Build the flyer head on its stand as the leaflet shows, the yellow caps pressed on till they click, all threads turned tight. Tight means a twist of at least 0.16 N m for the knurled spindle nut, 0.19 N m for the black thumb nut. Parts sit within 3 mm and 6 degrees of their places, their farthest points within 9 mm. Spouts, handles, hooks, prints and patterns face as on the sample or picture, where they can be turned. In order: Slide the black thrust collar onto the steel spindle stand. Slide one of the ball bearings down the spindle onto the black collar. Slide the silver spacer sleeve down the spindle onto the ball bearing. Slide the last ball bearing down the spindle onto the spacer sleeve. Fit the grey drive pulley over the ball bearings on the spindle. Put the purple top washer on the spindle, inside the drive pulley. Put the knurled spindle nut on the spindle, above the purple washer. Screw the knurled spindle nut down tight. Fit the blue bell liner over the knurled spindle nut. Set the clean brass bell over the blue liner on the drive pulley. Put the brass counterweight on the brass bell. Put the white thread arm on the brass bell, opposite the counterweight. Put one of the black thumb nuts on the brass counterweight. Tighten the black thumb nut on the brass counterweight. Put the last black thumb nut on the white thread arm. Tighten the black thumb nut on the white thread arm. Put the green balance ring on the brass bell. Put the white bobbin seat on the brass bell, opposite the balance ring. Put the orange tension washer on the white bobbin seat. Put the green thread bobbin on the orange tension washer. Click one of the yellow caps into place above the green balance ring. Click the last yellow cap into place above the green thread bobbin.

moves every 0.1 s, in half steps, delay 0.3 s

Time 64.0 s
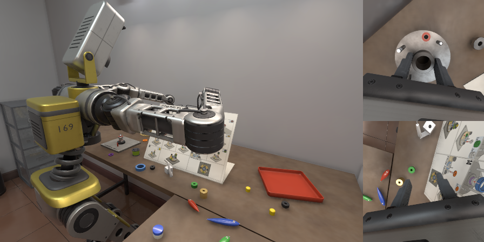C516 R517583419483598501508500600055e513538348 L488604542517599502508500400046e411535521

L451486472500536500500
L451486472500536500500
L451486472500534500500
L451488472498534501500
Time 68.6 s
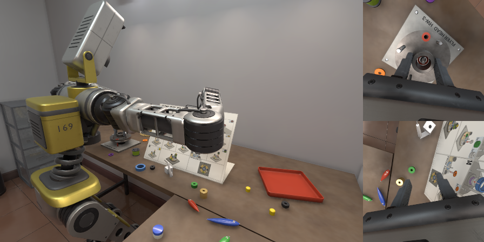C516 R517583419483598501508500600055e513537348 L410603505497598483402500518046e345530533

hold
hold
hold
L500498500
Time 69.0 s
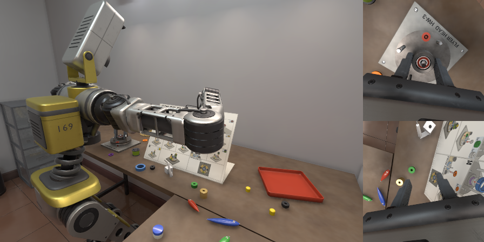C516 R517583419483598501508500600055e513537348 L410606505497598483402500518046e345531533

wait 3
L500500500500500500510
L500500500500500500506
hold
hold
L500498500
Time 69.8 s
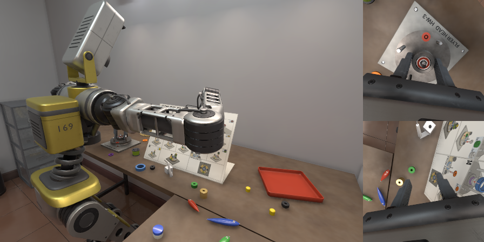C516 R517583419483598501508500600055e513537348 L410606505497598483402500518056e345531533

L500492500
L498476501
L498452501
L498442488498502501491
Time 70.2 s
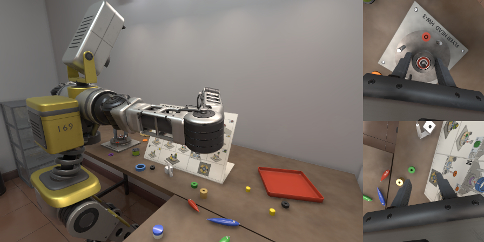C516 R517583419483598501508500600055e513537348 L410606505497598483402500518052e345531533

L496452457494506502500
L495476430491510503500
L492504414489512504500e535496509
L492526408486514503500e546504512
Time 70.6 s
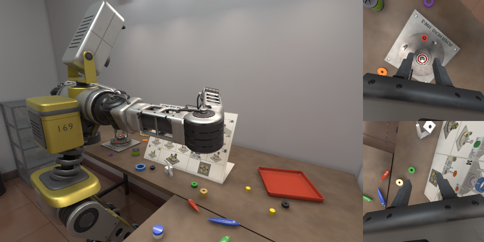C516 R517583419483598501508500600055e513537348 L410595501496598481402500520043e344528532

L491532406486514503500
L490534413489512504500
L493538429491510503500
L495538449492506503500
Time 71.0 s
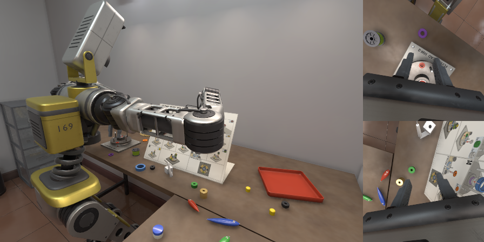C516 R517583419483599501508500600055e513537348 L408599481491596473405500530043e354528534

L497530473494504502500
L497520492
L500510500
hold
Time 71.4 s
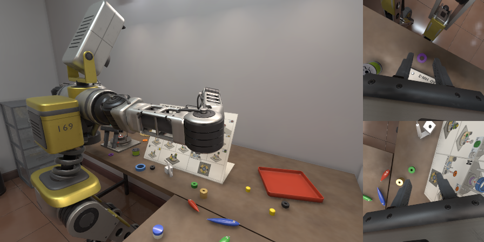C516 R517583419483598501508500600055e513537348 L407606470488594468406500535043e364534536

hold
L501508502
L501518504
L501526504
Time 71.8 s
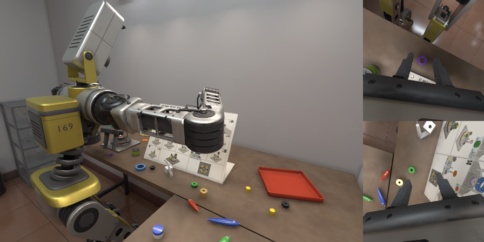C516 R517583419483598501508500600055e513537348 L407608470487594468407500535043e365535536

L499532504e506512500
L499528503
L500518500
L500508500
